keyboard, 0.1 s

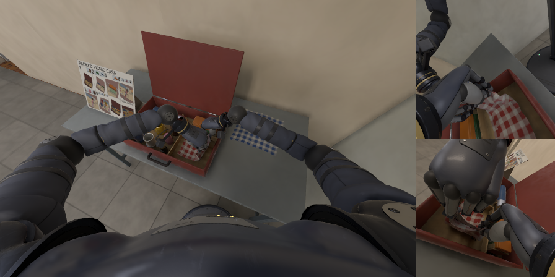R -3 594 382, -8 99 -7, -89 -4 46, 0, tips 14 40 125, 25 48 125, 6 50 126, -10 43 56, -22 42 51. L -38 570 298, 10 99 7, -92 6 39, 0, tips 14 -41 124, 25 -48 125, 6 -42 123, -10 -43 56, -22 -42 51. Base. Head -3 58. Camera 726, 0 85 53, 100 0 0

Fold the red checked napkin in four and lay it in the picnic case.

R> a4 f2 w1 L> a5 f2 w2
